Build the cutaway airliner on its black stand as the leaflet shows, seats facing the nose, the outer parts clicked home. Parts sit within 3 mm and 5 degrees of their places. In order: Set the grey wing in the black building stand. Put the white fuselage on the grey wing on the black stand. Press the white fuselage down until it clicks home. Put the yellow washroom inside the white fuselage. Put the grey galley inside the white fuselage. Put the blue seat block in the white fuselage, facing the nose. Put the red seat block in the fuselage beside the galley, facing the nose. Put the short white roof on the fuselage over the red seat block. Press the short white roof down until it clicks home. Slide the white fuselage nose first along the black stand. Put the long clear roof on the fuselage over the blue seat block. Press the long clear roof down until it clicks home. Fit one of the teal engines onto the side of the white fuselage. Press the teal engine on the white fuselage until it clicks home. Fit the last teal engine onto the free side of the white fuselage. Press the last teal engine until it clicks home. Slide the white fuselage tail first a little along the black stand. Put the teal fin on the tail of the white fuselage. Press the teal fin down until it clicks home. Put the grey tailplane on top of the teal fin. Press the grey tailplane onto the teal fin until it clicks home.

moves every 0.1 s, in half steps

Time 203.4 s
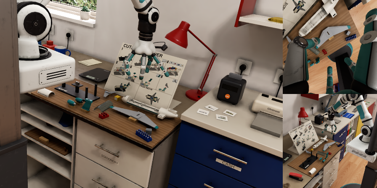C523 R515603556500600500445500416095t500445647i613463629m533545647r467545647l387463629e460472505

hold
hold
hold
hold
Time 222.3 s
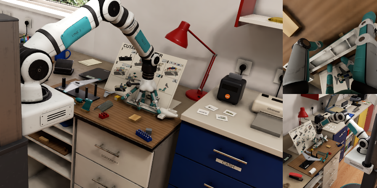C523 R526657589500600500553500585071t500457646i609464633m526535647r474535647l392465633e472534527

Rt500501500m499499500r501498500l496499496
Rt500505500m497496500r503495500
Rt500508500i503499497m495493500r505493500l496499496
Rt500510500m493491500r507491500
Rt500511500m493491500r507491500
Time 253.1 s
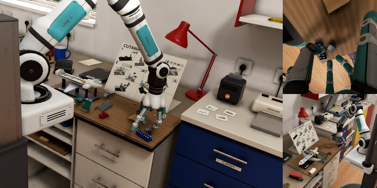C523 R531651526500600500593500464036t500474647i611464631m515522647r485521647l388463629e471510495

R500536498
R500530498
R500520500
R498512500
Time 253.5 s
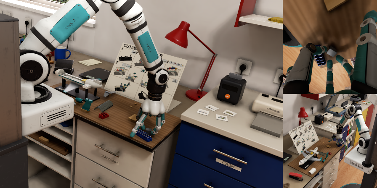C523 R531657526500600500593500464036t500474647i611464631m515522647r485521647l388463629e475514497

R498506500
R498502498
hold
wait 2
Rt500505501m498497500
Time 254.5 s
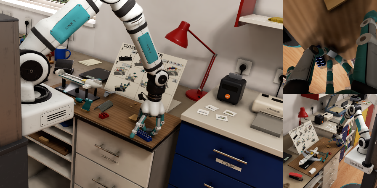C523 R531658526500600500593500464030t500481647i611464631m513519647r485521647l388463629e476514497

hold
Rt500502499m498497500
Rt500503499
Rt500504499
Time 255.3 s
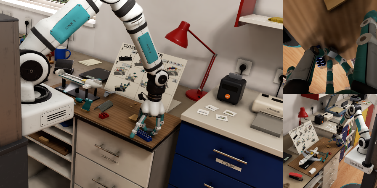C523 R531657526500600500593500464028t500483646i611464631m513519650r485521647l388463629e476514497

R500494500
R500490500
R498482498
R498476498
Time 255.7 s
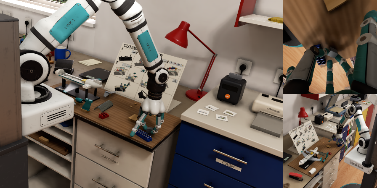C523 R531655526500600500593500464028t500483646i611464631m514519650r485521647l388463629e474513497

R500468500
R498464500
R498466498
R498474498
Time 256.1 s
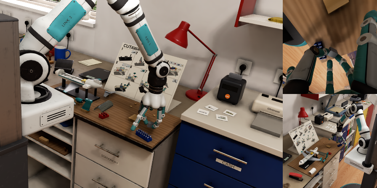C523 R531648526500600501593500464028t500483646i611464631m514519650r485521647l388463629e471510495

R500484498
hold
hold
hold
R493480505
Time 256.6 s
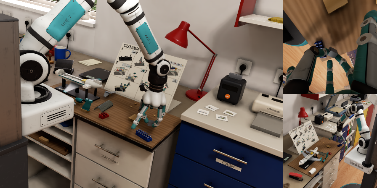C523 R532647526500600500593500464028t500483646i611464631m514519650r485521647l388463629e470509494

R484462511500498498500
R465454524503494496500
R449456538503490496500
R434460552505486493500
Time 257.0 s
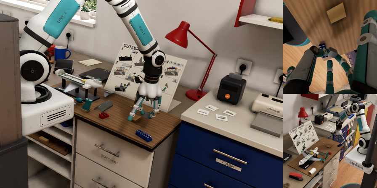C523 R525638531502600502595498468028t500483646i611464631m514519650r485521647l388463629e461504493

R425466560510484490500
R420472563513482486500
R420476563515482482500
R420480563517482483500
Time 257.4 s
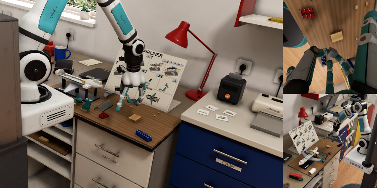C523 R508632546513599511597490480028t500483646i612464630m514519650r485521647l388463629e447497492

R418484561519480485500
R420486563516478489500
R420486563514476492500
R420486563509476497500
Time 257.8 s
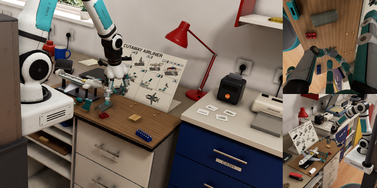C523 R491629560519595525598482494028t500483646i612464630m514519650r485521647l388463629e437494490

R422486564504478501500
R422488566502478500500
R422490566502476500500
R420490565502476502500
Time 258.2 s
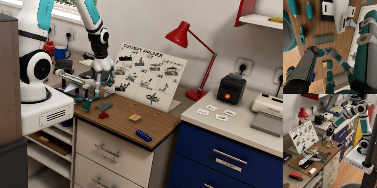C523 R473626575515594529598481510028t500483646i612464630m514519650r485521647l388463629e433494493

R420490565502476502500
R422492566500476502500
R422492566498476502500
R422494566491478503500
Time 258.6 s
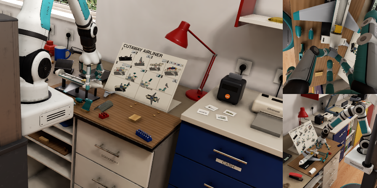C523 R455625590509595530594482528028t500483646i612464630m514519650r485521647l388463629e430496499

R422494566485478504500
R421496568481480503500
R421498568480480501500
R419500567480482499500
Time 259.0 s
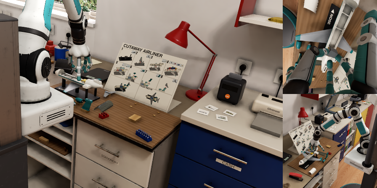C523 R438625605505598518589488544028t500483646i612464630m514519650r485521647l388463629e426502512

R420504565484484497500
R422510564488484498500
R429516559492486499500
R443524547496490499500
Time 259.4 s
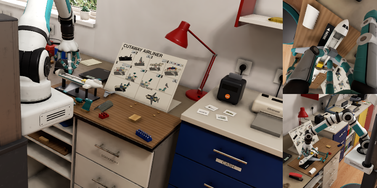C523 R420627619505600508583491556028t500483646i612464630m514519650r485521647l388463629e420512527

R458530533500494500500
R477528518
R491522507
R498512500
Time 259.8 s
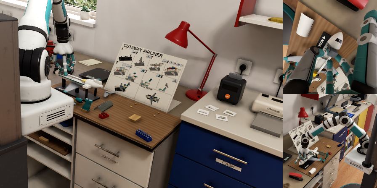C523 R414634624505600508581491558028t500483646i612464630m514519650r485521647l388463629e417517533

hold
hold
hold
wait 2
R503496494
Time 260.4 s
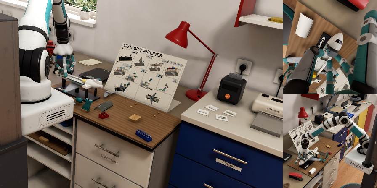C523 R414634624505600508581491558028t500483646i612464630m514519650r485521647l388463629e417517533

hold
hold
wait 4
R498500500502498502500
R498502500
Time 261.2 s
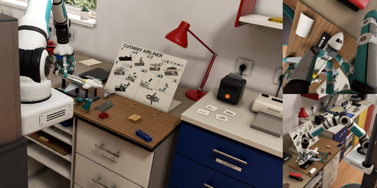C523 R414634624505600508581491558028t500483646i612464630m514519650r485521647l388463629e417517533

R498508498
R498512498
R498510498
R500508498
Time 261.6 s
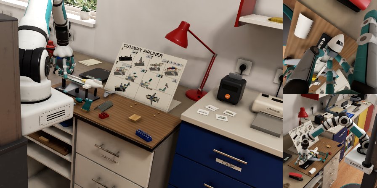C523 R414637624504600508581492558028t500483646i612464630m514519650r485521647l388463629e417518534

R501506496
R501504496
R500502498
Rt500497501
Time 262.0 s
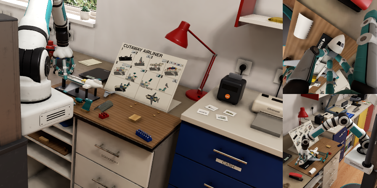C523 R414638624504600509581492558028t500484646i612464630m514519650r485521647l388463629e417519534

Rt500495502
Rt500494502
Rt500494503
Rt500494503
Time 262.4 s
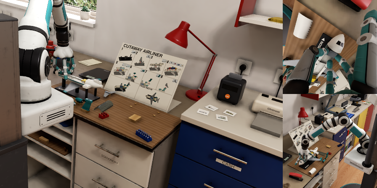C523 R414638625504600509581492558029t500482646i612464630m514518650r485521647l388463629e417519534

Rt500495503
Rm499496499
hold
Rt500498502i501500499m499498500
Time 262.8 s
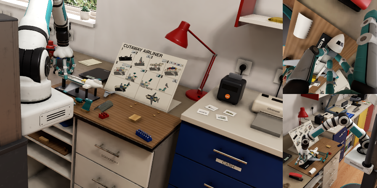C523 R414638625504600509581492558029t500481647i612464630m514518650r485521647l388463629e417519534

Rt500499500i501500500m499500500
Rm500501500
Rt500498500r499501500
Rt500497501i500499500m501500499r499502500
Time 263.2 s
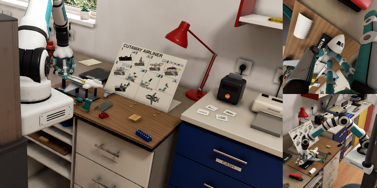C523 R414638624504600508581492558029t500482646i612464630m514520651r484521647l388463629e417519534

Rt500496501m501501499
Rt500492501m503503499r497504500
Rt500486501i500501500m505507497r495506500
Rt500484501i501500499m504506497r496506500
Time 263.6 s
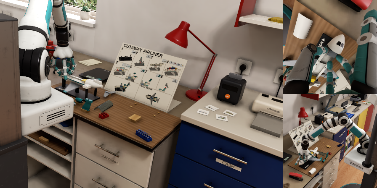C523 R414638624504600508581492558042t500473646i611464631m517523648r481526647l388463629e417519534

Rt500490501m502503498r498503500
Rt500499500i503499497m500500499
Rt500503500r501499500
Rr501498500
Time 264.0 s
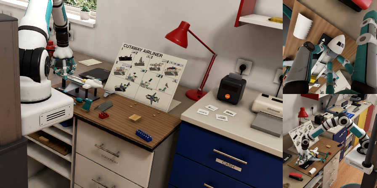C523 R414638624504600508581492558047t500469647i611464631m518525647r480527647l388463629e417519534

Rr502497500
R500494498
R500488498r502498500
R501480496
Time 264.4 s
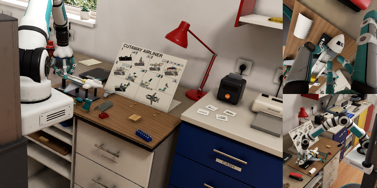C523 R414637625504600509581492558044t500470647i611464631m518525647r482525647l388463629e417518534

R501472496r501499500
R508468491
R522468477
R542474459502500500500
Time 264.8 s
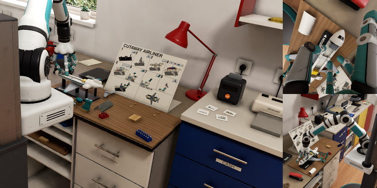C523 R417631621504600509581491558044t500470647i611464631m518525647r483524647l388463629e418515530

R561482442504498501500
R571490429508498501500
R576496426512498502500
R578498424514496498500
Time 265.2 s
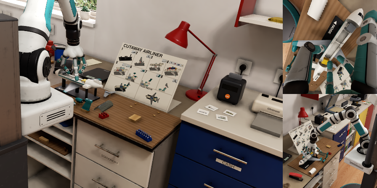C523 R433629607503599516580488559044t500470647i611464631m518525647r483524647l388463629e424505518

R578502424517496497500
R576504424517496495500
R576504424517498493500
R574504424514498490500
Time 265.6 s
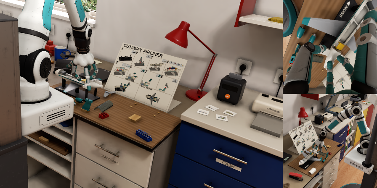C523 R450630591506595529578477559044t500470647i611464631m518525647r483524647l388463629e429498505

R576504426506498489500
R575506428500498490500
R576508426497498491500
R576508426495498493500
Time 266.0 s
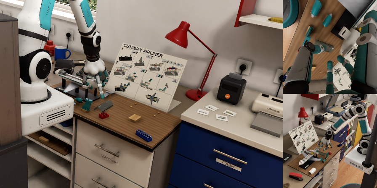C523 R466632575512595530575471560044t500470647i611464631m518525647r483524647l388463629e432495496

R578506426493498493500
R578506426493498491500
R576508426493498491500
R576510426489498494500
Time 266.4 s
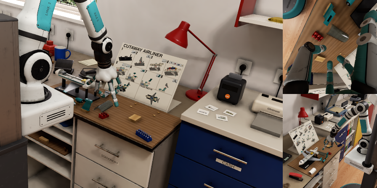C523 R483634559517595526572470563044t500470647i611464631m518525647r483524647l388463629e436495491

R579508428486498500500
R579508430481498505500
R579510428478498508500
R579512428478498512500
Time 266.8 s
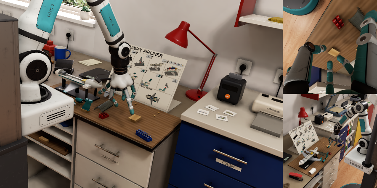C523 R500637543512598513571483568044t500470647i611464631m518525647r483524647l388463629e444496491

R579514428479498515500
R579514428483498513500
R577516428488498512500
R572518433490498508500
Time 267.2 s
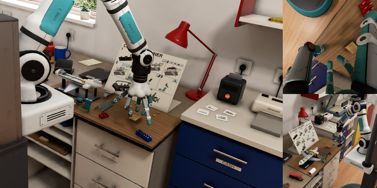C523 R517640528501600502571498570044t500470647i611464631m518525647r483524647l388463629e456501492

R563520442
R546522455498500502500
R529522471
R517518483
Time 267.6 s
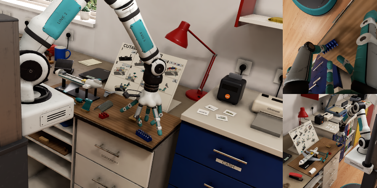C523 R526645519499600501571500571044t500470647i611464631m518525647r483524647l388463629e466505490

R505508493
hold
hold
hold
hold
